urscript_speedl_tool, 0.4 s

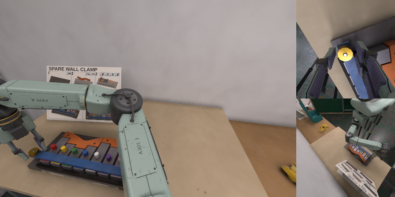R -423 404 280, -1 100 0, 53 0 85, 40. Base. Camera 481, 0 54 84, 100 0 0

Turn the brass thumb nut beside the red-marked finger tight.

speedl(in_tool([0.000, 0.000, 0.000, 0.00, -0.02, -2.00]), a=5)
rq_move(169)
set_base([0.000, 0.000, 0.000])
